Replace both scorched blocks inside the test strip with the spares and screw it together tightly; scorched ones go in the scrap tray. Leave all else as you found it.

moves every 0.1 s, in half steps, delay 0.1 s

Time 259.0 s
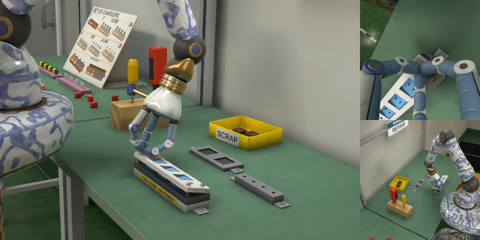C516 R482603536461589476570545555003t500490633i508504633m492504634e468475546

hold
R502494501
hold
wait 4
R503494502
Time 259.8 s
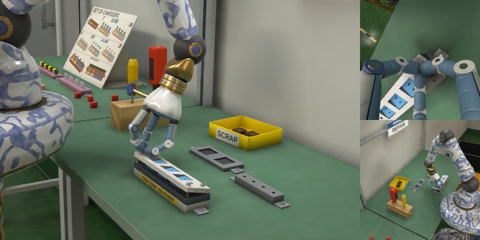C516 R482603536461589476570545555003t500491634i508504633m492504634e468475546

R503492502
hold
hold
hold
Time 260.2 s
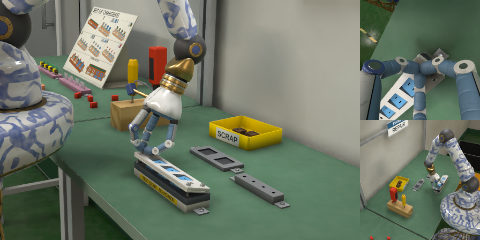C516 R482603536461589476570545555002t500490634i508504633m492504634e468475546

hold
hold
R503492502
hold
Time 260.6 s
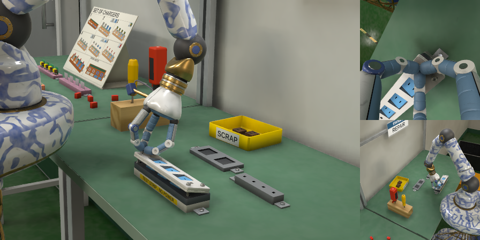C516 R482603536461589476570545555002t500490634i508504634m492504634e468475546

hold
R501492503t500514490i483491484m518490484
hold
R500500500
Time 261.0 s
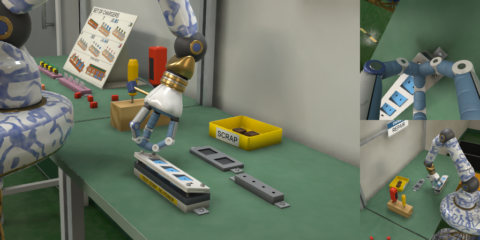C516 R483601537461589476570545555000t500493632i505502631m494503632e467475546

hold
Rm518490483
hold
Rm517490484
Rt500509493i488494490m512493489
Rt500505496i493497494m507495494
Rt500501499i498500498m502498498
Rt500499499i499501499m500499499
R500500500t500496499i503503500m496501499
Rt500492500i507505501m492504500
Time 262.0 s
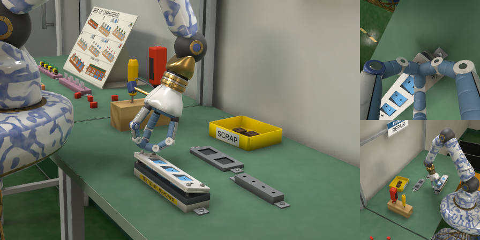C516 R483601537461589476570545555000t500492633i506503631m493503632e467475546

R498502499t500492500i508506501m492504500
Ri506504501m494504501
R498504499m498502501
R498506499t500500501i501500500
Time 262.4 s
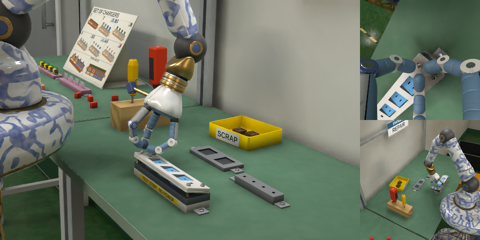C516 R482602536461589476570545555016t500483632i513509632m486507632e467475546

R497506498
R497506498t500501500
R497504498m501500500
R498504499t500501500i499499500
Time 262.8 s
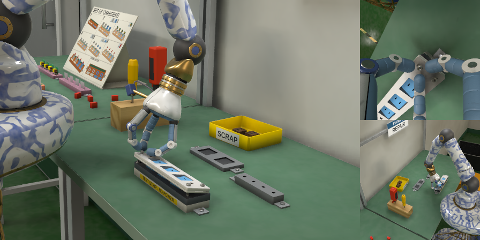C516 R482603536461589476570545555017t500483633i514509632m485508633e468476546

Rt500501500
hold
hold
Rt500503500i498498500m502499500
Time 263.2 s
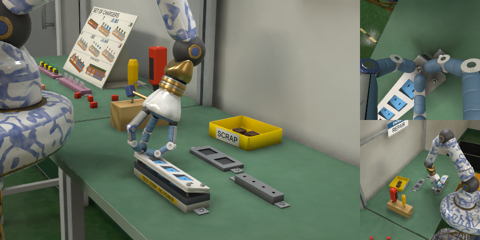C516 R482604536461589476570545555015t500484633i513508632m486507632e468476546

Rt500505500i496497500m504498500
hold
Rt500505500i496498500m504498500
Rt500499500i496498500m504498500
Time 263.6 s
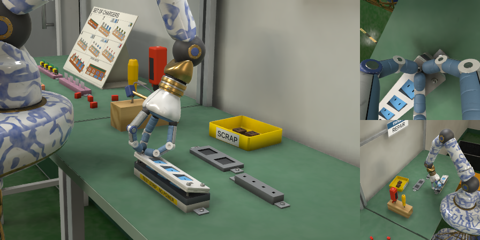C516 R482604536461589476570545555008t500488633i510506632m489506632e468476546

Rt500499500i496498500m500501500
Rt500501500i499500500m501500500
Rt500505497i496498496m504498496
Rm505497497
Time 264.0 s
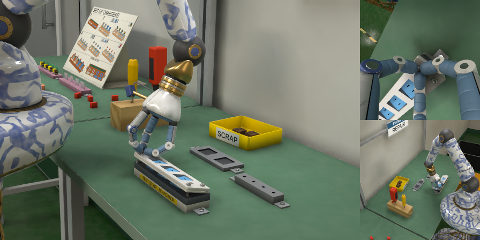C516 R482604536461589476570545555005t500488633i508505633m490505633e468476546

R498498499i497498497
Rt500504498
R497496498
Ri496497497m505496497
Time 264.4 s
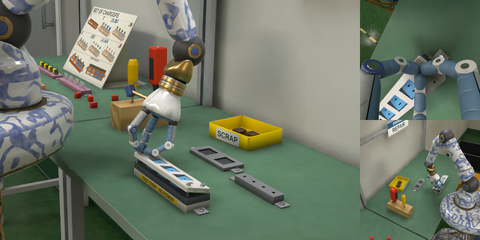C516 R482603536461589476570545555004t500490632i508505632m491505632e468476546

R497496498501500498500t500503498i495496496m506495496
R495496497502500497500t500503498i494495495m507495495
Rt500504498i493495495m508494494
Ri492494494m508493493
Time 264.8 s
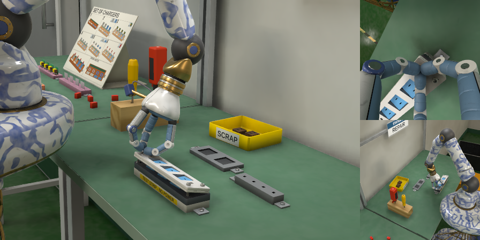C516 R481603536463590477571544556003t500492632i508505632m491506633e467475546

Rt500504497i492494493m509493492
Ri491493492m510492491
Rt500505496i490493491m511492490
hold
R495496497t500506496i489492490m512491489
Ri488492490m513491488
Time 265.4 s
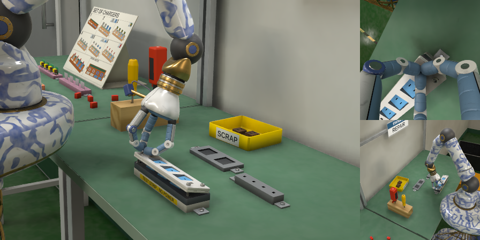C516 R481603536463590477571543556003t500492632i508506633m491506633e467474546

Ri487491489
Rt500507495i487491488m514490486
Ri486491487m515489486
Rm516489485
R493496496t500508494i485490486m516488484
Ri484490485m517488483
Ri483489484
Rt500509493i483489483m518487481
R493496496i482489483m519487481
Rt500510493i482488482m519487480
Rt500510492i481488481m520486479
R491494495i480488480m520486478
Rt500511491i480487479m521485477
Ri479487478
R491494495t500511491m522485476
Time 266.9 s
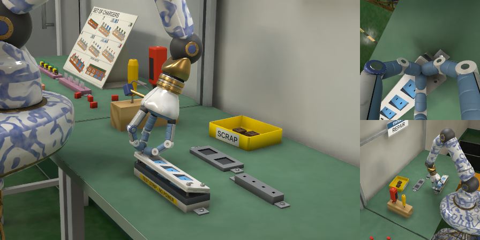C516 R481603536463590477571543556003t500493632i508507633m491507633e466474545

Ri479486477
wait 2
R490494494
hold
Rt500513488i480486479m521486479
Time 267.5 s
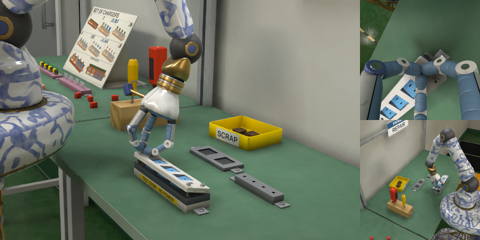C516 R481603536463590477571543556003t500493632i508507633m491507633e466474545

hold
R490494494
hold
hold
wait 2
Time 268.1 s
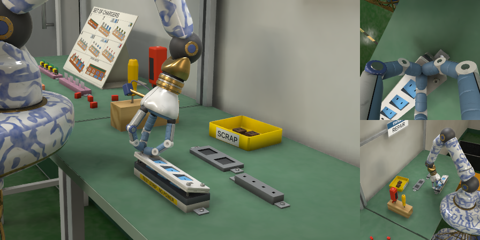C516 R481603536463590477571543556003t500494631i508507633m491508633e466474545

hold
hold
hold
hold
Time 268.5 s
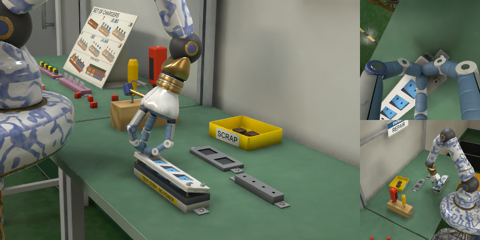C516 R481603536463590477571543556003t500494631i508507633m491508634e466474545

hold
Rt500512489i479485478m521485477
hold
hold
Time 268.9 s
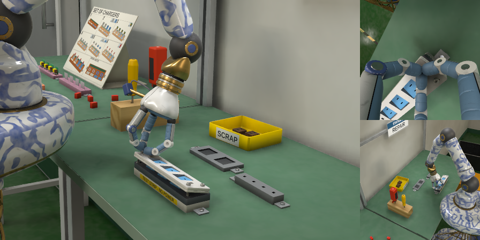C516 R481602536463590477571543556003t500494631i508508633m491508634e466474545

hold
hold
hold
hold
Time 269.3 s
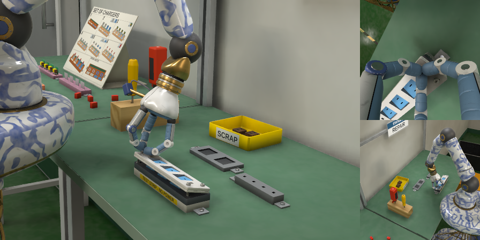C516 R481602536463590477571543556003t500494631i508508633m491508634e466474545

hold
hold
Ri480485478m522485478
Rt500509491
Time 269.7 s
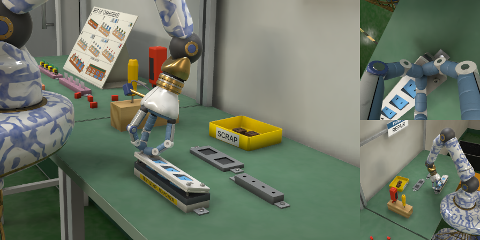C516 R481603536463590477571543556001t500497629i508507633m491508633e466474545

hold
hold
hold
hold
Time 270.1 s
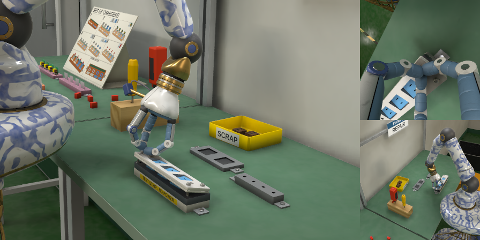C516 R481603536463590477571543556001t500497629i508507633m491507633e466474545

Rt500507493i482487482m519487481
Rt500503496i487489488m515489487
Rt500500499i491492493m510492492
Rt500496501i497495497m504495496
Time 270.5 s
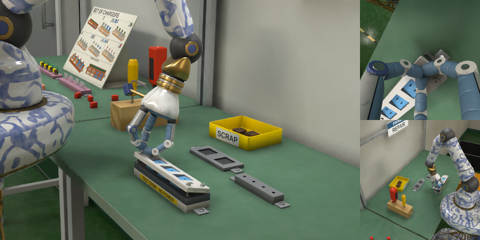C516 R481603536463590477571543556001t500497629i508507633m491508634e466474545

Rt500496502i498496498m503496497
hold
Rt500504497i489491491m512490490
Rt500511491i482487482m520486481
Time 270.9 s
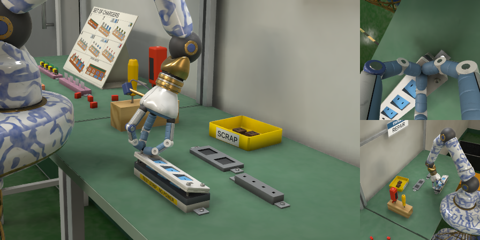C516 R481602535463590477571543556006t500493631i508507634m489509634e466473545

Rt500513489i479485477m523484477
Rt500508494i481487481m521486481
R490496497t500503497i485490487m516489486
Rt500499500i489493492m511493491
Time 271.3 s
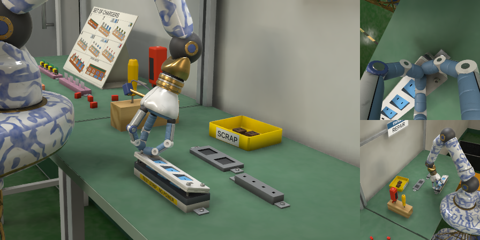C516 R481602535463590477571543556001t500497628i509506633m490507633e466474545

Rt500496502i495496496m506496496
Rt500496502i497497497m504497497
Ri497497497m504496497
Rt500501499i493494494m509493493
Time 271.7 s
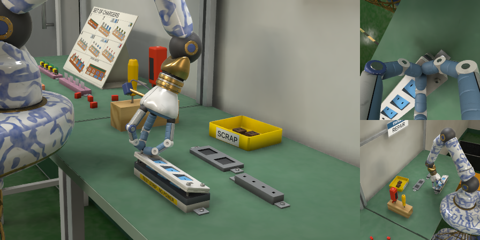C516 R481602535463590477571543556005t500494630i509507633m489508634e466473545

Rt500508494i485490486m517488485
Rt500513489i478486478m523484477
Rt500511491
Rt500506495i482490484m519488483
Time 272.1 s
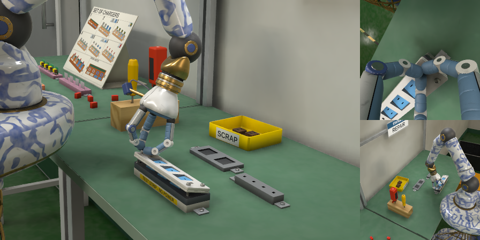C516 R481602535463590477571543556002t500497628i509505633m489508634e466474545

Rt500501499i486493490m514491489
Rt500498501i492496494m509494493
Rt500495503i496498498m504496497
hold
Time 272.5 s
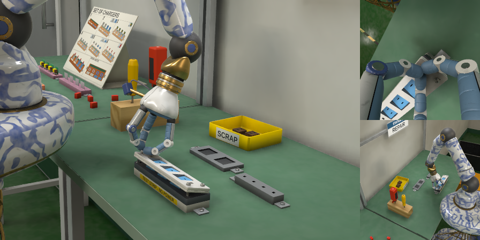C516 R481602535463590477571543556003t500496629i509505633m489508634e466474545

hold
Rt500504497i490493492m512491491
Rt500510492i483489484m520487483
Rt500513489i479487478m524484477
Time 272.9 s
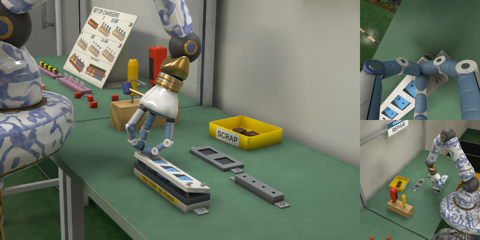C516 R481602535463590477571543556005t500493631i509506633m489508634e466473545

Rt500510492i479488480m523486478
Rt500506495i483491486m518489484
Rt500502498i488494491m513492490
Rt500498500i493497495m508495494
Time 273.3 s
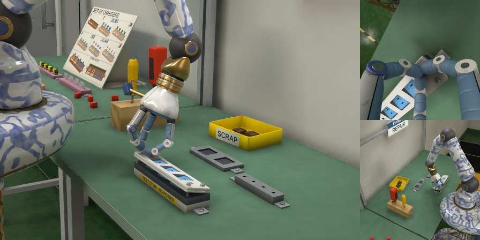C516 R481602535463590477571543556002t500496630i509504633m489507634e466474545

Rt500496502i497499498m505497497
hold
hold
Rt500505496i489493491m513491490
